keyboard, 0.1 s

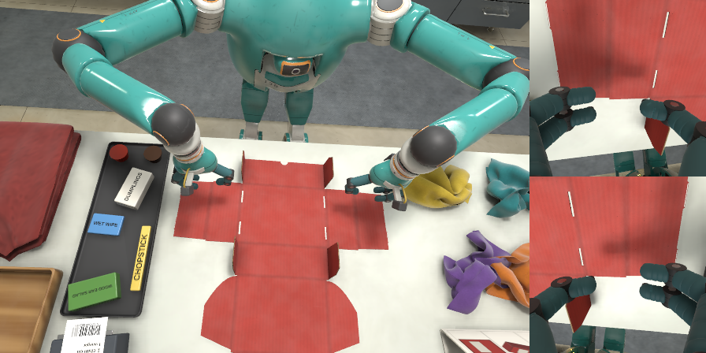R -89 659 295, 15 99 -2, -99 15 4, 42, tips 0 -30 129, 12 29 131, -12 29 131. L 296 660 279, -15 99 1, -99 -15 4, 43, tips 0 31 130, 12 -29 131, -12 -29 131. Base. Camera 742, 6 90 43, 100 -7 0

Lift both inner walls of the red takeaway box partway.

R> a17 f8 s10 x1 L> d16 f8 s11
